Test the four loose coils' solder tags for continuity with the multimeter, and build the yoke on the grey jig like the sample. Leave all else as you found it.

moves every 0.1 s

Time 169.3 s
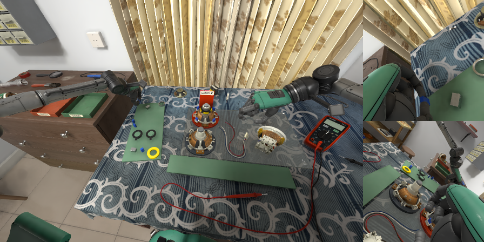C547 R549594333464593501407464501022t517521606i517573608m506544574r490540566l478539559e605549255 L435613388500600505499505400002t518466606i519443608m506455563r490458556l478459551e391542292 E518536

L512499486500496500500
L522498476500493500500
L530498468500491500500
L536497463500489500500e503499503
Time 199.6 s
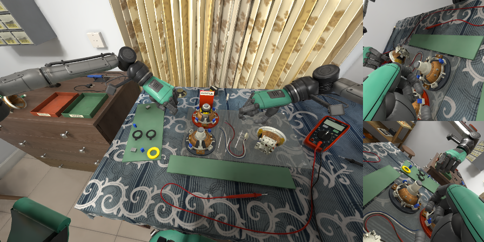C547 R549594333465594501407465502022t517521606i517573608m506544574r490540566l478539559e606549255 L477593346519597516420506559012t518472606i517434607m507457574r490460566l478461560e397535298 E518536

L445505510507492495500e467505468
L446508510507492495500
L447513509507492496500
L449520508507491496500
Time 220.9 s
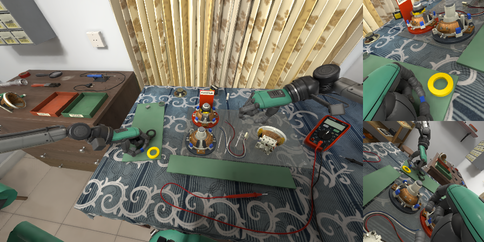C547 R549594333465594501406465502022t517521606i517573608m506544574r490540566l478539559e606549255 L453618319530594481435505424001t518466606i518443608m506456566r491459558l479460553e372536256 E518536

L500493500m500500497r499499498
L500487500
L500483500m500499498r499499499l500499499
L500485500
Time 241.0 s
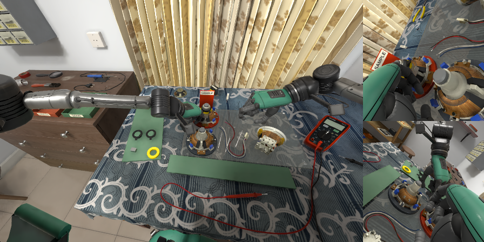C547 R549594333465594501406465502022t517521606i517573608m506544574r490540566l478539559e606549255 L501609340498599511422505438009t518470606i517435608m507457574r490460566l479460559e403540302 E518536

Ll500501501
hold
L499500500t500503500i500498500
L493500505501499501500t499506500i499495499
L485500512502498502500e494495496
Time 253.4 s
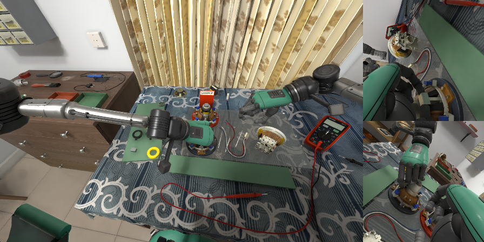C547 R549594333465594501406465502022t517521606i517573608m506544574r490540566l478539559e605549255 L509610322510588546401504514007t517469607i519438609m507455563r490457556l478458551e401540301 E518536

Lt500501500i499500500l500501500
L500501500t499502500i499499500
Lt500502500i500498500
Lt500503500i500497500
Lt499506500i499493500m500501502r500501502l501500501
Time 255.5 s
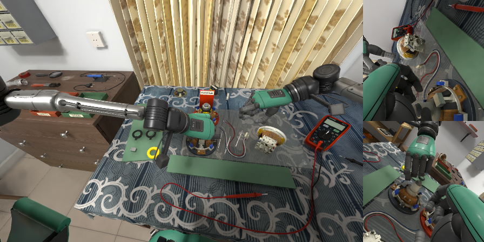C547 R549594333465594501406465502022t517521606i517573608m506544574r490540566l478539559e606549255 L509602322509588546401504513016t517475606i517431608m507457574r490460566l479461559e401536300 E518536

L482502500496500500500
L468504501493501501500
L458505501491502502500t500501500
L450505502490502502500
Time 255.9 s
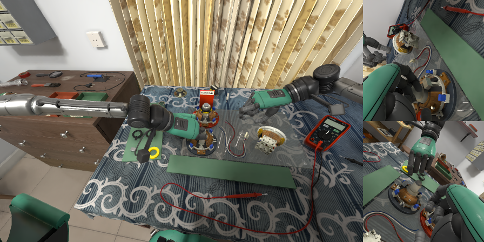C547 R549594333465594501407465502022t517521606i517573608m506544574r490540566l478539559e606549255 L496604322509593537401504515018t517476606i517430608m507457574r490460566l479461559e392535293 E518536

L447506501489502502500
L446506501488502502500
L446506500488502502500
L446506501488502502500
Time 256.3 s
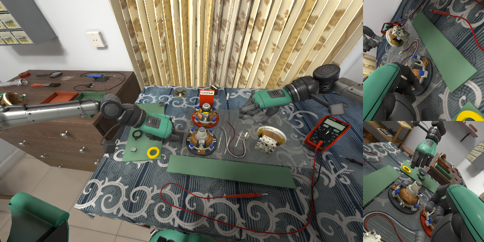C547 R549594333465593501407465502022t517521606i517573608m506544574r490540566l478539559e606549255 L475606321508597522401505517018t517476606i517430608m507457574r490460566l479461559e380537278 E518536

L446506500488502502500
L446506501488503502500
L446507501488503503500
L450507501489502503500
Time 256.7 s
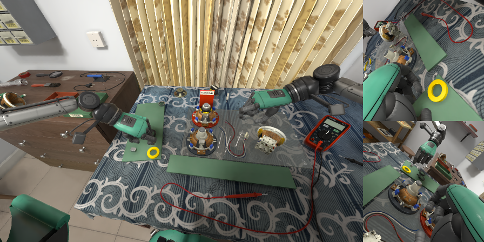C547 R549594333465594501407465502022t517521606i517573608m506544574r490540566l478539559e606549255 L454609321507600506402505519018t517476606i517430608m507457574r490460566l479461559e375539267 E518536

L456507501490502503500
L470510500493501502500
L483512500496501502500
L494509500
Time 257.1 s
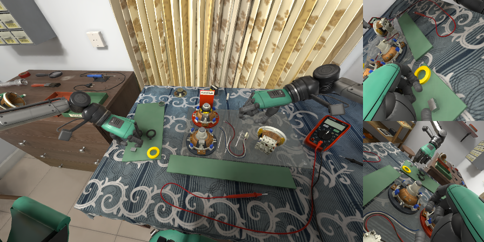C547 R549594333465594501406465502022t517521606i517573608m506544574r490540566l478539559e606549255 L444613321505600498402505520018t517476606i517430608m507457574r490460566l479461559e375539265 E518536

hold
hold
hold
L500505500500499500500
L500510500
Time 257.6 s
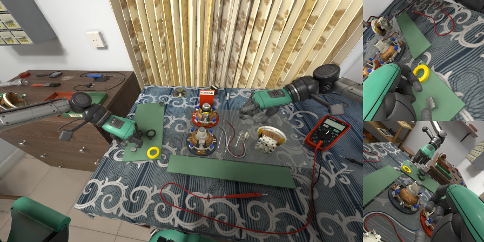C547 R549594333465594501406465502022t517521606i517573608m506544574r490540566l478539559e606549255 L443613321504600498402505520018t517476606i517430608m507457574r490460566l479461559e375539265 E518536

L500514500500498500500
L500512500
L500511499
L500509499
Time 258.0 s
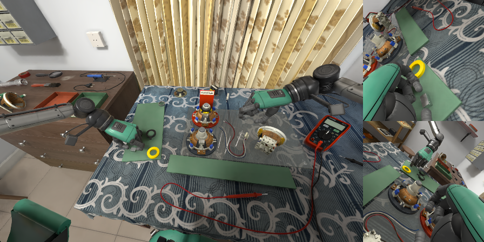C547 R549594333465594501406465502022t517521606i517573608m506544574r490540566l478539559e606549255 L443619321504600498402505518018t517476606i517430608m507457574r490460566l479461559e375539267 E518536

L500506500
hold
hold
Lt500498500i500503500
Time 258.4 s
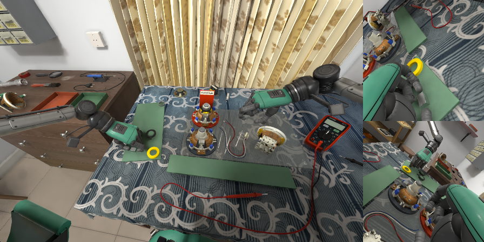C547 R549594333465594501406465502022t517521606i517573608m506544574r490540566l478539559e606549255 L443620321504600498402505518018t517476606i517430608m507457574r490460566l479461559e376539267 E518536

Lt501495500i501505500
Li501505500
Li501505500
Li500505500
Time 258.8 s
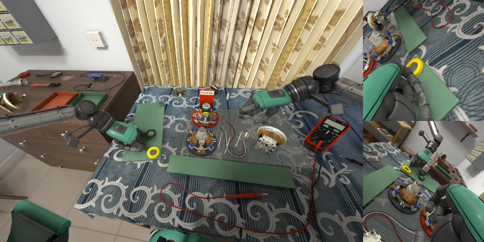C547 R549594333465594501406465502022t517521606i517573608m506544574r490540566l478539559e606549255 L443620321504600498402505518010t518471606i518436608m507457574r490460566l479461559e376539267 E518536

Lt500499500i500505500
Li500501499
Lt500498499i501503498r500500499
Lt500494497i501506496m500500497r500500497l500500498
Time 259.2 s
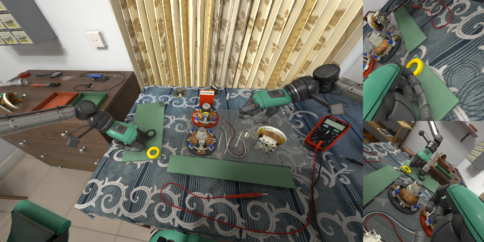C547 R549594333465594501406465502022t517521606i517573608m506544574r490540566l478539559e606549255 L443620321504600498402505518008t518470606i518438608m507457574r490460566l479461559e376539267 E518536

Lt500492497i501509496l501500497
Lm500500497r500500497
Lt501491497i502510496m500500497r500500497l501499497
Lm500500497
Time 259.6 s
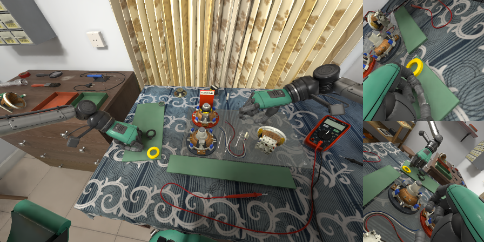C547 R549594333465594501406465502022t517521606i517573608m506544574r490540566l478539559e606549255 L443620321504600498402505518007t518470607i518438608m507456569r491460561l479460555e376539267 E518536

Lt501492496i502511495m500500497r499500497l500500498
Lm500500497r499500497l500500498
hold
L500499500m500500497r500499498l500499498
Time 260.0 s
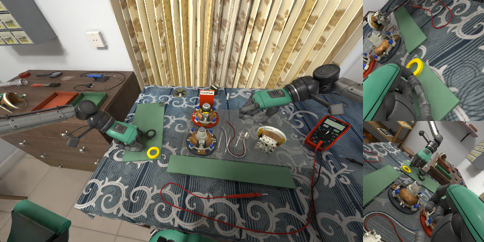C547 R549594333465594501406465502022t517521606i517573608m506544574r490540566l478539559e606549255 L443620321504600498402504518007t518470607i518438608m507456566r490460559l479460553e376539267 E518536

L500495500
L500490500
L500485500m500499499r500499499l500499499
L500483499
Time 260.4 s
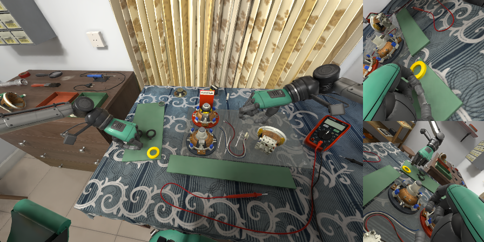C547 R549594333465594501406465502022t517521606i517573608m506544574r490540566l478539559e606549255 L443616321504600498402504518008t519470607i518439608m507456563r490459557l478459552e375539266 E518536

L500488499
L500495500m500499499r500499499
hold
hold
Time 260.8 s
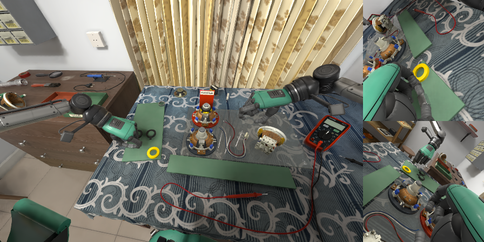C547 R549594333465594501406465502022t517521606i517573608m506544574r490540566l478539559e606549255 L443614321504600498402505518008t519470607i518439608m507455562r490458556l478458551e375539265 E518536

hold
L507493501
L515485503
L526474506500499500500
L534467508
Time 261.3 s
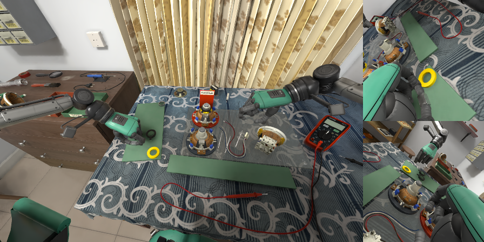C547 R549594333465594501406465502022t517521606i517573608m506544574r490540566l478539559e606549255 L449609322504600498402504518008t519470607i518439608m507455562r490458556l478458551e376538267 E518536

L542465510500499500500
L548468511500499500500
L553475512
L555482513500499500500t499491495r499499499
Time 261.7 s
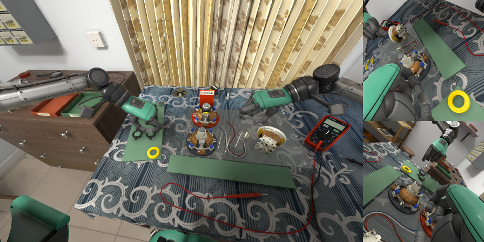C547 R549594333465594501406465502022t517521606i517573608m506544574r490540566l478539559e606549255 L467596327504600498401504517008t519470607i518439608m507455562r490458556l478458551e382536280 E518536

L556487513500499500500e529490540
L557490513500498499500e534489539
L557491513e539489538
L558491513501498499500
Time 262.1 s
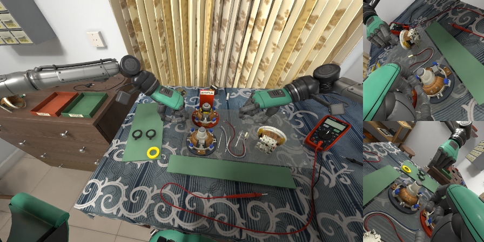C547 R549593333465594501406465502022t517521606i517573608m506544574r490540566l478539559e606549255 L489592332503600497401504515008t518469607i518438609m507455562r489457556l478458551e395532296 E518536

L557495513
L554501513
L538519510
L520536505500499500500e522511512
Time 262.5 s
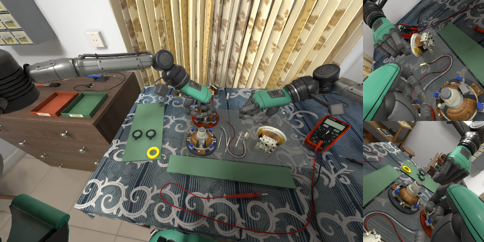C547 R549594333465594501406465502022t517521606i517573608m506544574r490540566l478539559e605549255 L509593337503600498401504514008t518469607i518438609m507455562r489457556l478458551e411532307 E518536

L506540502e510512505
L500531501e504510502
L499519500
L499511499
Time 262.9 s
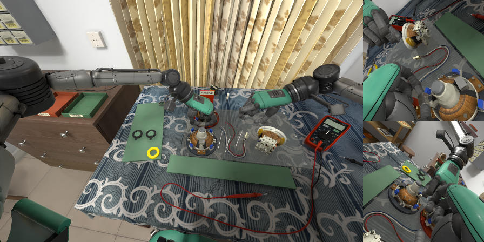C547 R549594333465594501406465502022t517521606i517573608m506544574r490540566l478539559e606549255 L511606338503600498401503513008t518469607i518438609m507455562r489457556l478458551e415536309 E518536

L500504500
hold
hold
hold
hold
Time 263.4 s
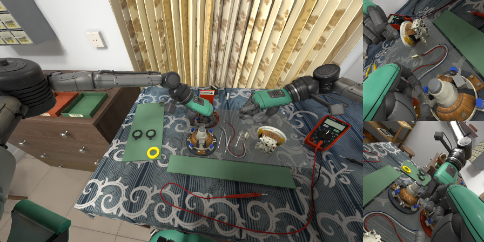C547 R549594333465594501406465502022t517521606i517573608m506544574r490540566l478539559e606549255 L511607338503600498401504513008t518469607i518438609m507455562r489457556l478458551e415536309 E518536

L500501499501499500500
L499502499501498500500
L499503499500498500500
L500503499
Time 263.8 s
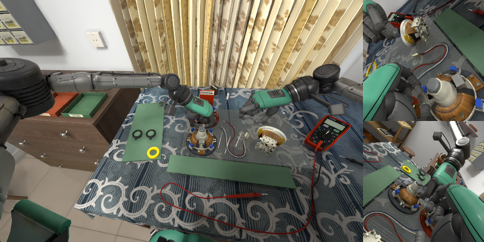C547 R549594333465594501406465502022t517521606i517573608m506544574r490540566l478539559e606549255 L511608338503600498401504511008t518469607i518438609m507455562r489457556l478458551e414536308 E518536

L500504499
L500504500
hold
hold
